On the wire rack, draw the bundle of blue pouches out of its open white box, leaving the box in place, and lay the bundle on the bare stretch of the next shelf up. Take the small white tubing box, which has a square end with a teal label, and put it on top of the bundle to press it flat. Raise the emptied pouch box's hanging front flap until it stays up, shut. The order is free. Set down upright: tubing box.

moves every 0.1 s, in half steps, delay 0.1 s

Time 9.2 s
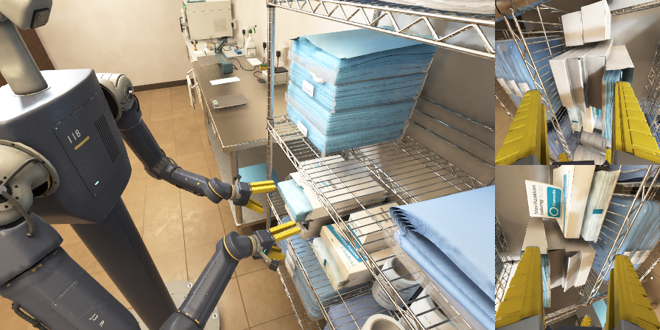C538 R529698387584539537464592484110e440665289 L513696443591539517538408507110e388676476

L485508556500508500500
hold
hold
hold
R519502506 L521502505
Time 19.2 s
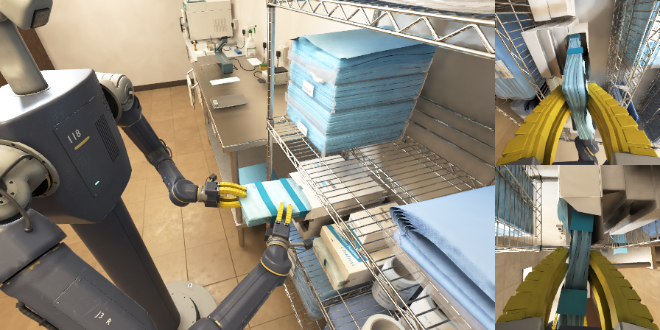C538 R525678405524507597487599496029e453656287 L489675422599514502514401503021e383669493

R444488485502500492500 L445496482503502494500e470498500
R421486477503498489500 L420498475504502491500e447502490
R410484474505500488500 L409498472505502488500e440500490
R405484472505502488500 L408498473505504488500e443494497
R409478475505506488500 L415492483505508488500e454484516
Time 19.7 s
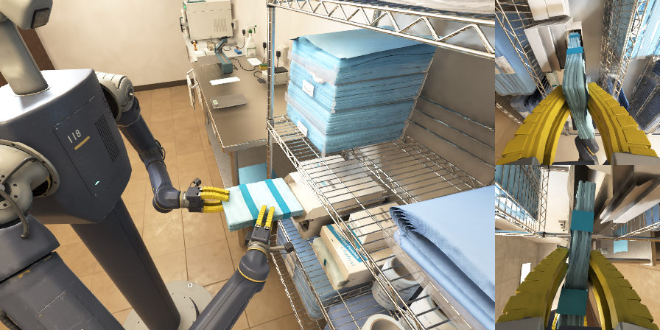C538 R507675400526503597495600498029e442659277 L471674417600506501506400501022e375667494

R417464482506514485500 L429482500504516486500e475464550
R432446487507518483500 L447466511504520482500
R450426484506516481500 L464448506505520479500
R466410475505512479500 L480434493506516478500
R479404470504508477500 L494428485506512478500
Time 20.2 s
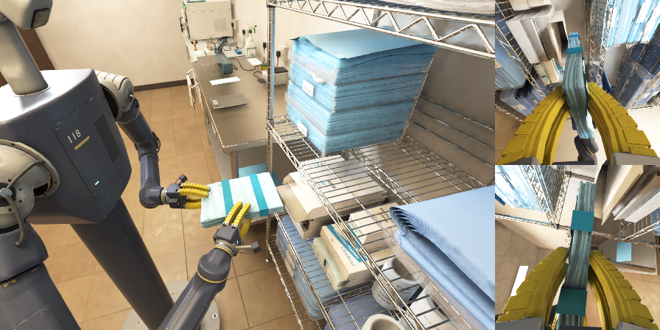C538 R489662395539496592510600500029e426661265 L455666416599491487491400499022e369659504

R490402469505506479500 L504426477505508479500e530502504
R501404468506504481500 L512426473503506480500e535512492
R512406464504504482500 L521426468501506481500e539518483
R525410462503502485500 L533428464502504483500e545526473
R537418459502500487500 L544430460502502487500e551534461
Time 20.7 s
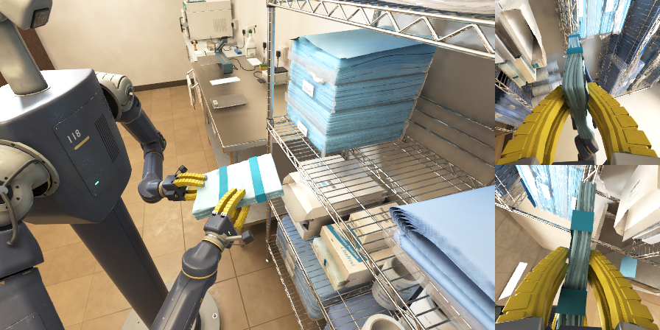C538 R489637385543487589527596501029e430652254 L458646409595475480474404498022e376660505

R552430458 L556438456501498493500e557540446
R565442456502498499500 L564446451e561546428
R574456453499494503500 L570454445501494502500e563550411
R576464452499492507500 L568458440499492507500e562550393
R578472451500492512500 L567458438500490512500e563548377
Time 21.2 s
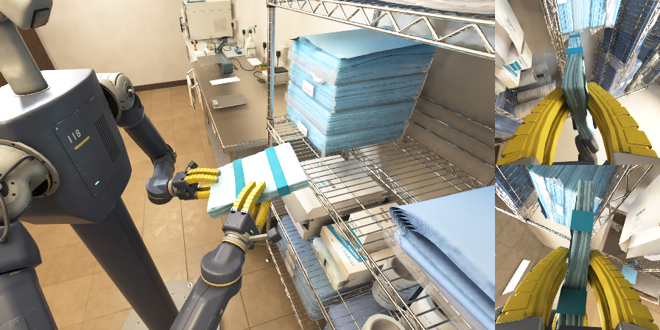C538 R505621373539485591530595503029e438639246 L474631396595472483471404497022e391671488

R578476451500490516500 L566460437499490514500e560540364
R578480451497490520500 L562460434498488517500e558532352
R578484451495488521500 L563462431497488520500e555522338
R577492449495488523500 L563466431496488523500e549508332
R573498453495488523500 L559470436495488523500e542496340
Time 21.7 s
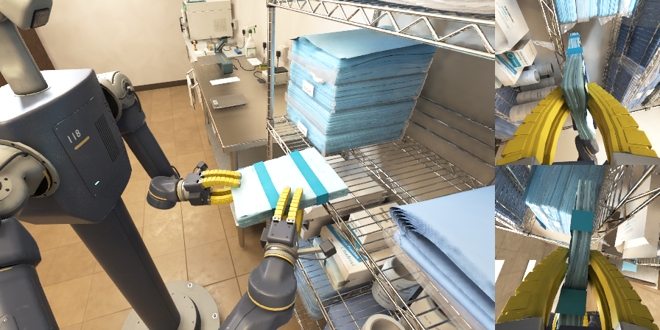C538 R526616359530493595514599503029e446627242 L491621379599488494487401497022e406681450

R559500461495492521500 L548478446495490521500
R544506476496494514500 L537490464496494514500
R529516491497498506500 L525508484499498507500
R520520503499500503500 L518518499501500502500
R507514505 L508512502
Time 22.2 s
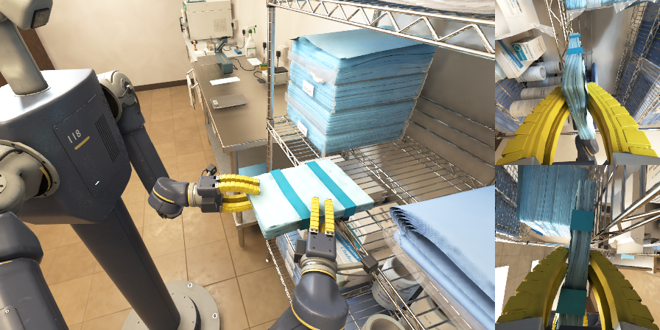C538 R538618352524500597500600499029e454619243 L501619369600502501502400500022e413679421

hold
hold
R501500502
R501502502500500500533
hold
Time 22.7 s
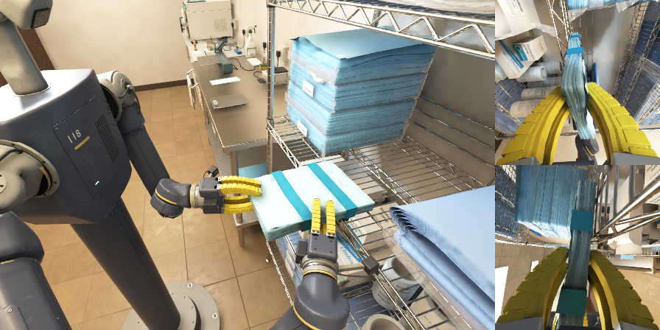C538 R539619352524500597500600500029e454620244 L502620369600501501501400500022e413679422

hold
hold
hold
hold
hold
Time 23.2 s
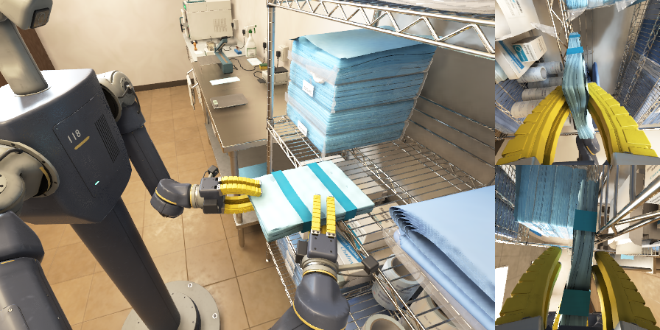C538 R539619353524500597500600500060e454620244 L502620369600501501501400499022e413679422

hold
R496500484500500500540 L511498503
R486500446500500500540 L535498510
R479502411500502500540 L557500517
R477506403499502498540 L564500517e547490520
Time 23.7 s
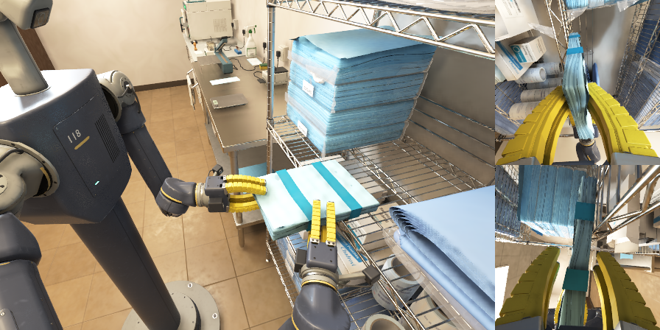C538 R537619345525500597500600500061e452620242 L507620370600501501501400499022e415679423

R480516422497504495540 L563498520e547488520
R486538458492508486535 L563498520e545488519
R491558487486514478500 L563500520e544486517
R493568504482518476500 L565500519e544486517
R495572507481520474500 L565498519e544484517
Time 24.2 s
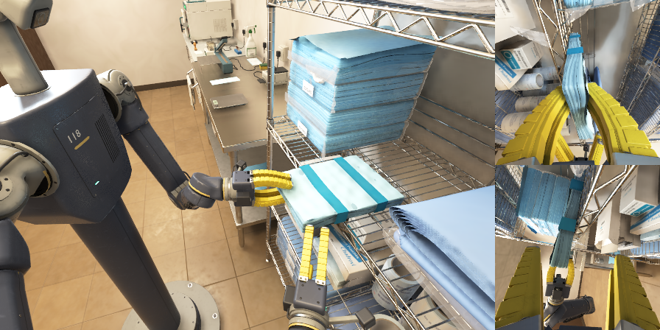C538 R533628332533504594511599491110e439620233 L524620375600501501501400499022e427676429

R495574507483520473500 L563498520e542484518
R495572507483520473500 L553500517500498500540e534486516
R495572507481522474500 L528500510500498500540
R496568509481520474500 L507500501500500500540
R496568514481520474500 L499498498499500498540
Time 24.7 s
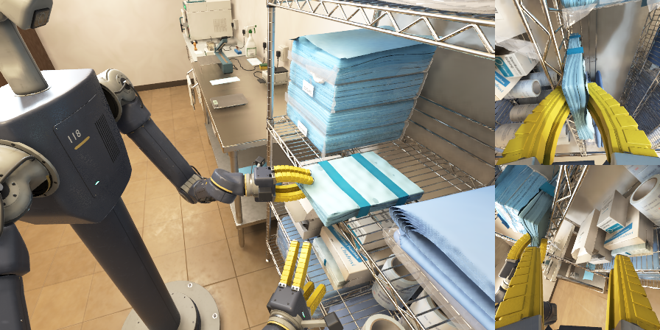C538 R531648334552509585532590471110e431631235 L537620379600501502502400499022e437672433

R498564517480520477500 L500498500499500498540
R500560521479520478500 L498500501500500500540
R502548520482518480500 L498500501500500500540e508496507
R501524511490510490500 L500500500500500500540e531486531
R499508503 L502500499500500500533e551474552
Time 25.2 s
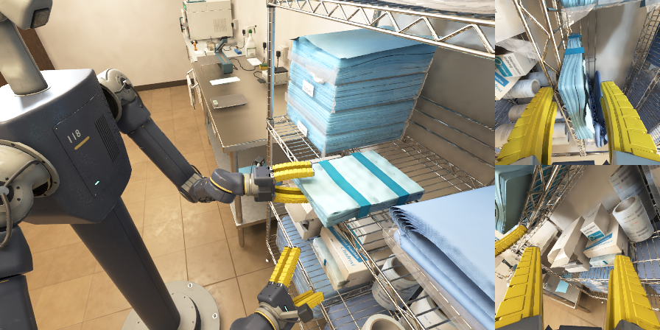C538 R531662339567511574542576451110e425642241 L537620379600501501501400499084e437672434

Le558466560
R500500500500500500500 Le558462557
L500500500e558458552
Le558454548
Le556450544
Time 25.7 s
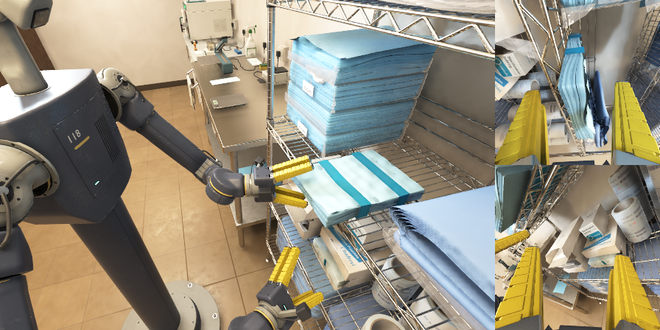C538 R531662338567511573542575450110e426642241 L537620379600500502500400499110e452663448

R501502502 L497500499499500503500e550454532
R502518512491506491500 L473504483499494510500e518488479
R505536527481514483500 L446510464497488520500e478530414
R507542537476518481500 L440520453497484527500e453548377
R511540544473520480500 L451534456497482527500
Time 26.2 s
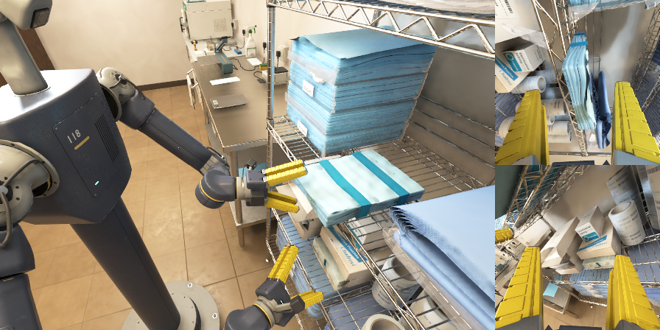C538 R532667342573512568544567441110e427643243 L529621374599510507510400501110e459658446

R512536546473520480500 L466546459495480528500
R513534548472520481500 L477554462496478530500
R515532549473520483500 L490554469495480528500
R514532551473518483500 L503548476495484523500e481498435
R513530552473518483500 L528528494496490514500e520482482
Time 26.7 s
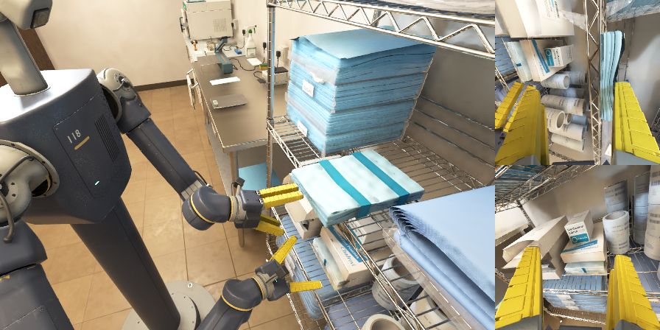C538 R536677355585513550541542419110e439646254 L523634364591535523534406509110e444666416

R516530550473520483500 L554510511498496505500e544476514
R526528552475518484500 L566502521
R539522550478516485500 L571502521
R556518549482514487500 L573502521
R568514549484512491500 L572500522
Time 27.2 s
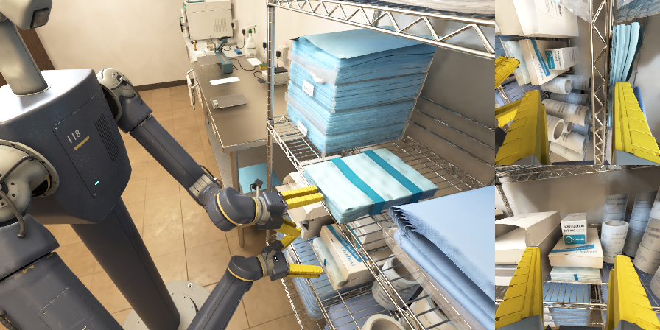C538 R543684368594509534532516407110e445655274 L537637367589539526537408511110e453660417

R581508549486510492500 L569500522e543470529
R592506548487508493500 L562500518e540470528
R599504548488508495500 L520500507
R595502544491506496500 L467498490
R559500529495504498500 L435496481
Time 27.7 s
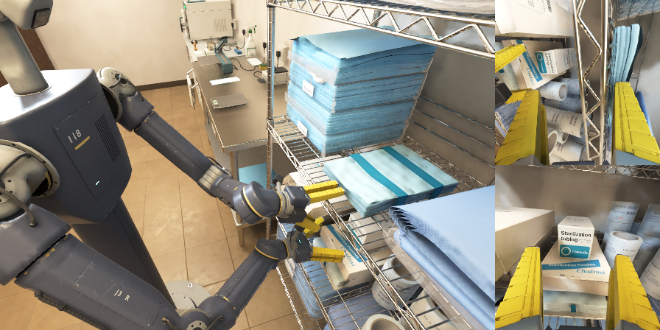C538 R567686381597505525525502403110e458655299 L549637370589539526537408511110e461654423

L432498480
R502504499 L432498480
R501502497500500500500 L435498481e463522475
L458498486
hold
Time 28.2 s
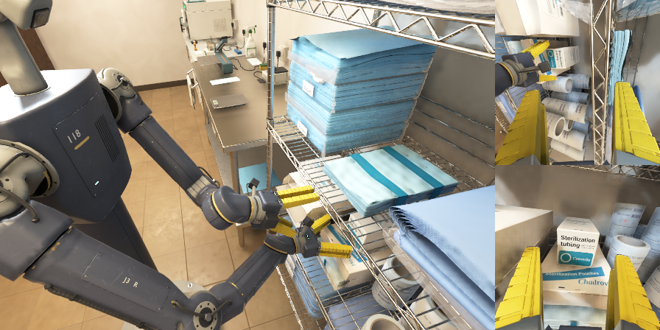C538 R572686384597505524524500403110e462653307 L531636365589539525537408511110e451661416

hold
hold
R530502509 L484522534
R558504518 L468546567
R568502524 L460558586
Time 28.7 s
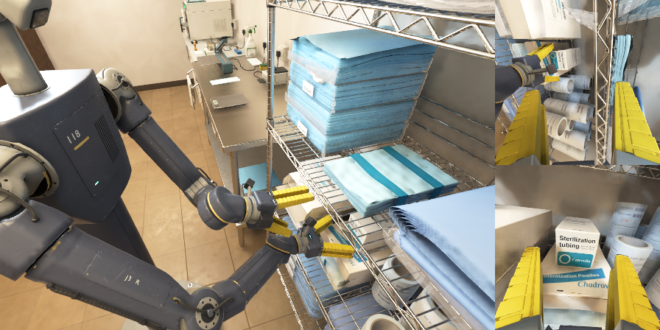C538 R576686385597505524524500403110e464652309 L529639370589539525537408511110e449663418

R562504518 L460556581e456534595
R556502515 L462556580e457528596
R547502515 L463556582e454522596
R541502512 L461556578e451518593
R539500508501500502460 L466558576e451512593
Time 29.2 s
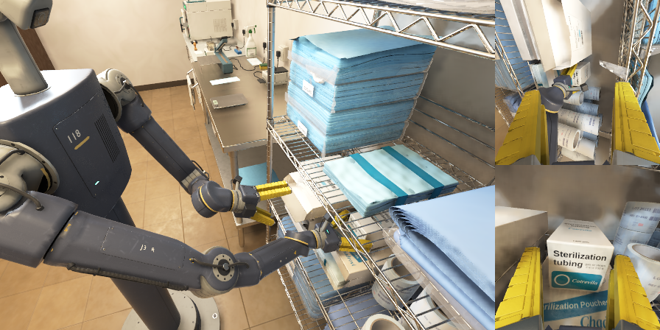C538 R591687389597505524524500403110e472644328 L518654391589539525537408511110e436672443

R524498507501500502460 L472564570e455504588
R510500501498502501460 L477570563e459498584
L484576554e463494575
R500502500500500500490 L489582551e470492566
R500500500500500500490 L497588540e480490554
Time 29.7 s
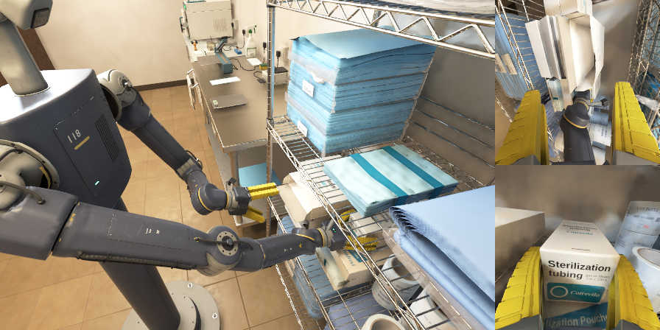C538 R595687390597505524524500403099e474638339 L512672409589539525537408511110e425673467

R500500500500500500490 L501594531e485490540
R500500500500500500490 L508600527e491492530
R500498500500500500490 L511600524e497494520
R497488499501500497490 L512600523e500496512
R495478498501500497490 L510594522e503498505
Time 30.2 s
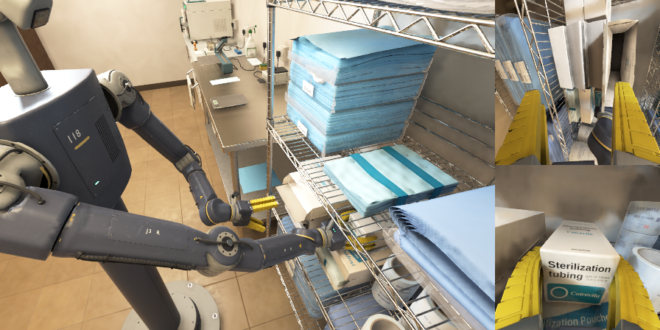C538 R595687390597505524524500403094e474639339 L514698417589538526537408511110e421671477

R496480497501500497490 L505560513501500502500e503498501
R497490499501500497490 L502520504
R498496501
hold
hold
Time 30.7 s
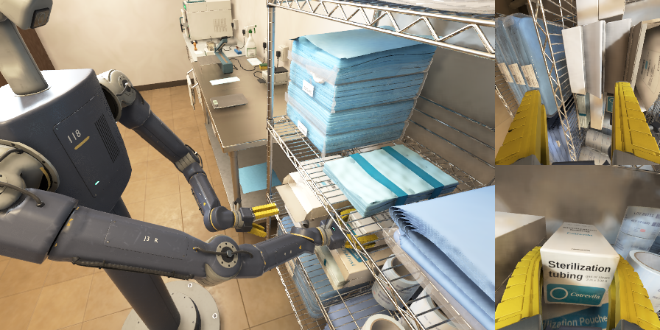C538 R594684390597504524524500403093e474640334 L515708419588539526537408511110e421670478

hold
hold
R476494493 L527498508
R448490485501498497500 L552496515
R425486471502498495500 L556488515
R414478467502498492500e459544388 L541480512
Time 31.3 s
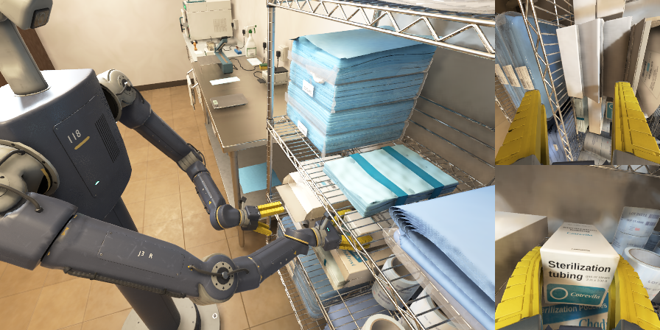C538 R588683388597504524524500403093e472644324 L522708421588539526537408511110e425669478

R404476466502498492500 L525468509
R404478466502496492500 L516458505e516488512
R402478467502496492500 L516454505e517488511
R404478466501498490500 L522456506e518488508
R404476466501498490500 L528464510e522488506
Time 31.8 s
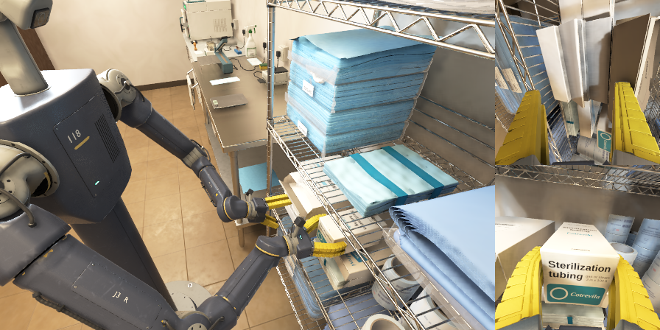C538 R562678379596499526526500404093e459654297 L529698423588539525538408511110e430666480

R404474466502498492500 L534472511
R404474466504498491500 L536480512
R404472466504498491500 L530488509
R405468468503500489500e446510443 L518494504
R408466468501500490500 L504496500
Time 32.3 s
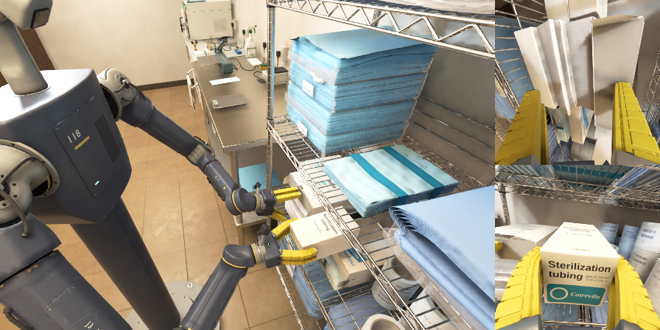C538 R537671370596493528528500404093e443660279 L537692425588539526538408511110e436663481

R408462468503500489500 L473500497
R409456468503500489500 L444500490
R412448468503500489500 L428502485e455518504
R419442469503500489500 L427500487e456518503
R427430474504500486500 L427500487e454518503
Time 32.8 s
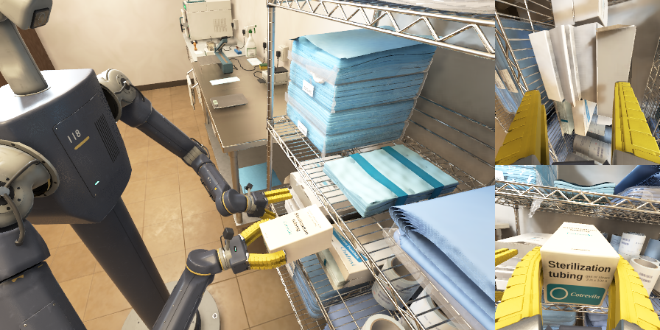C538 R513660362595486527527500404093e429660266 L526692423588539525538408511110e430665482

R435420476504500486500 L432500487e454518500
R448410480504500486500 L457502492
R460404481505500488500e498482476 L482502496
R476398486505500488500e514482483
R491394491503500489500e526482493
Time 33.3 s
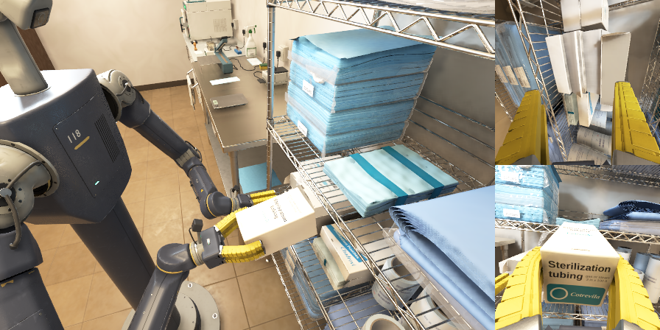C538 R498638356594477526527500404093e423657257 L514692421588539526538408511110e421668482

R511396499502500492500e541484505
R532402505e557480512
R554412511e569476522
R569424514500500500500e576472527
R580436518498500505500e578468530
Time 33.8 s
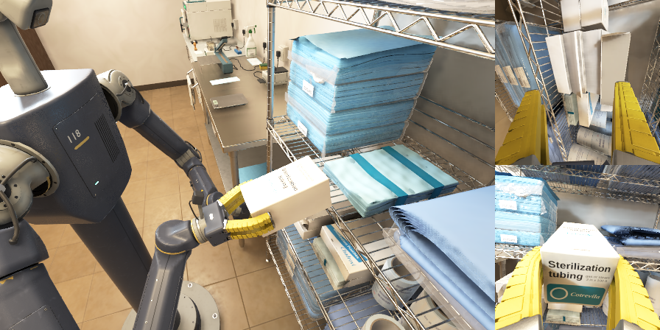C538 R506613357593474526527500404093e436652259 L514692421588539526538408511110e421668482

R585444522498500508500e579464532
R590454524498500508500e577460533
R593460524498502508500e573456533
R597464522498502508500
R598468524497500511500
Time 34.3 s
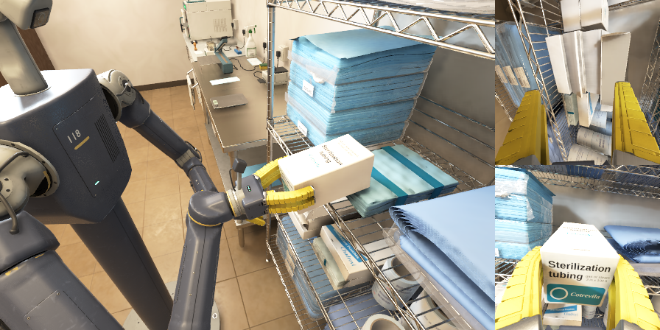C538 R530599363595483527527500404093e456642267 L514692421588539526538408511110e421668482

R598474524497500511500
R598480524497502511500
R600486525497502511500
R603490526498502513500
R601494527498500513500
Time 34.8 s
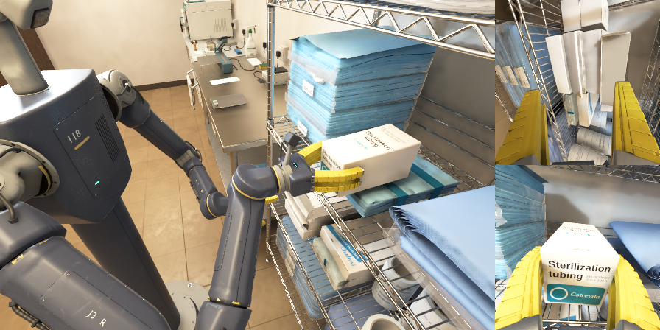C538 R556594369596495526526500404093e473629276 L514692421588539526538408511110e421668482

R599498526497500511500
R591500521496502509500
R576506518498502508500
R548516513
R523528504
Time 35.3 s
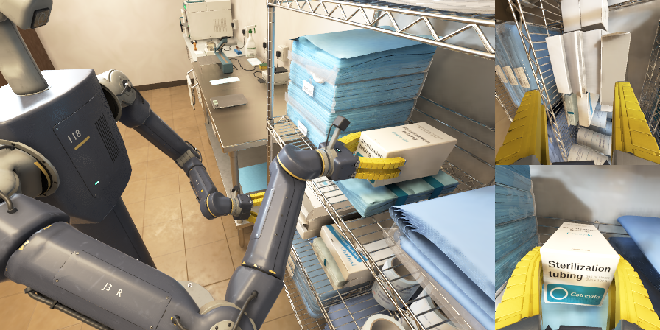C538 R579594375596505526526500403093e484617286 L514692421588539526538408511110e421668482

R509528500 L500498500
R504520500
R501510502
hold
hold
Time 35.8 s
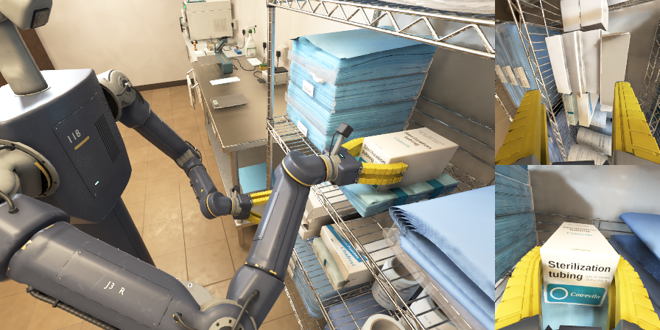C538 R581598376597505526526499403093e483618288 L514692421588539526538408511110e421668482

hold
R501504497501500502512
hold
hold
hold
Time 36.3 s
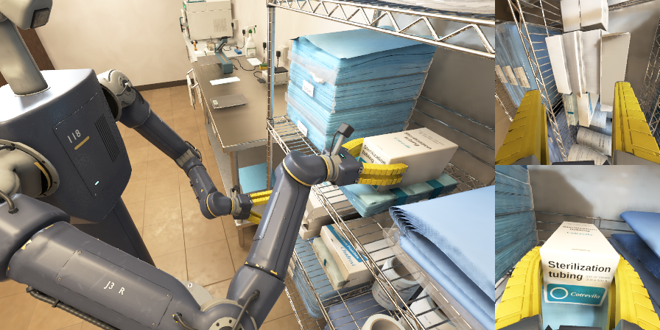C538 R581598376596506526526500403096e484618287 L514692421588539526538408511110e421668482

R500502500
hold
R497500499
R464498488
R423496476
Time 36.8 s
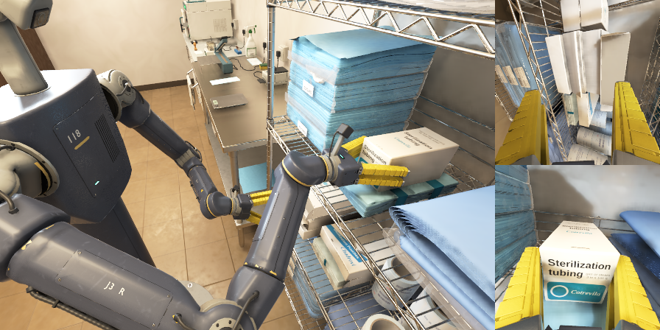C538 R580599375596506526526500403110e483618287 L514692421588539526538408511110e421668482

R401494470
R398494472
R398494472
R402494471
R438496482
